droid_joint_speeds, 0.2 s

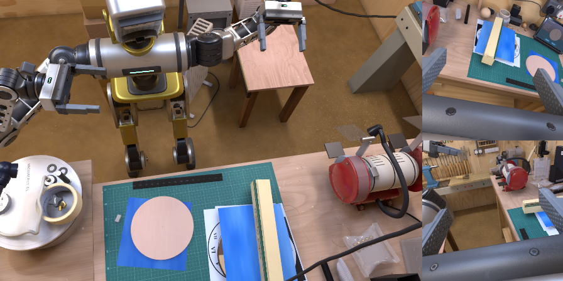R joints 53 50 4 138 -59 62 -1, 261 -102 381, 15 99 -7, 99 -14 10, 110. L joints 116 126 -33 127 -55 91 19, 175 405 378, 92 -7 -39, -3 -99 11, 110. Torso joints 412. Camera 732 46 1043, -40 14 -90, 18 98 8

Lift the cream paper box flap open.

[0.00, 0.00, -0.01, -0.01, 0.00, 0.00, -0.01, 0.00, 0.01, -0.01, -0.01, 0.00, -0.01, 0.00, 0.00, 0.00, 0.087]
